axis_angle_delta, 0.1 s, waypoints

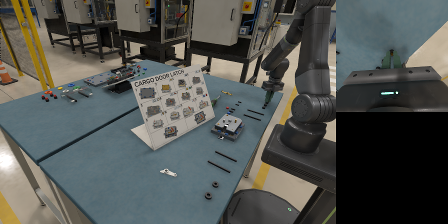R 264 -335 25, 0 0 -100, -74 -67 0, 8. Base. Camera 141 887 553, 51 -69 -52, -80 -60 2

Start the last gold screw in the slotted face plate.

position: 0.0 0.0 1.5; rotation: 0.61 0.79 -0.01 0.2; gripper: 0.0
base: 0.0 0.0 0.0
